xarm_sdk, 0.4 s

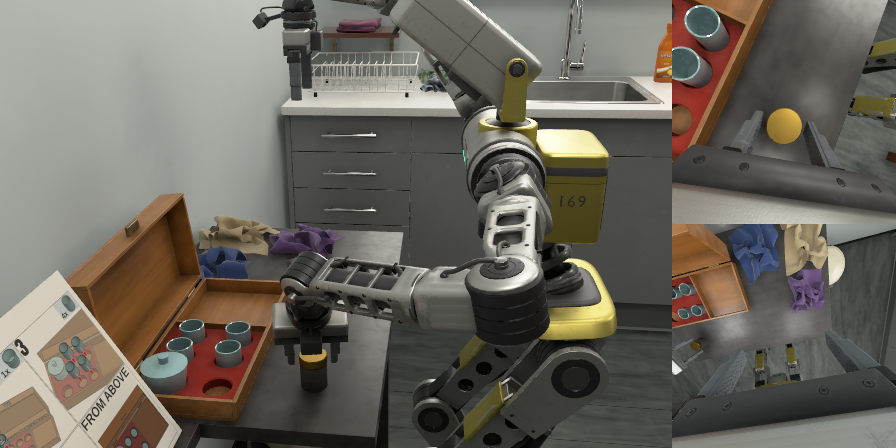R 439 -157 1181, 0 0 -100, 0 -100 0, 110. L 355 295 840, 8 -45 -89, -99 -17 0, 58. Base. Camera 178 1212 1452, 13 -91 -38, -99 -13 -3
right.set_servo_cartesian([438.6, -156.7, 1180.8, -180.0, 0.0, 0.0])
right.set_gripper_position(850)
left.set_servo_cartesian([354.5, 294.9, 839.8, 179.9, -27.0, -80.0])
left.set_gripper_position(446)
base.move(0.0, 0.0, 0.0)

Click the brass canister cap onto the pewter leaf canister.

right.set_servo_cartesian([438.6, -156.7, 1180.6, -180.0, 0.0, 0.0])
left.set_servo_cartesian([354.1, 294.9, 861.3, 179.9, -26.4, -80.0])
left.set_gripper_position(377)
base.move(-0.2, 0.0, 0.0)
